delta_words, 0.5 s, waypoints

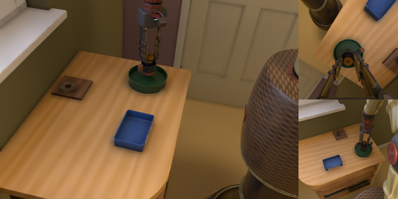R 44 629 1052, 1 100 0, -90 0 -44, 41. Base. Camera 1479, 4 63 78, 100 -7 0

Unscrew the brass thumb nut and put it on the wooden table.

R right 0 tipaway 1 cw 65 B500500500
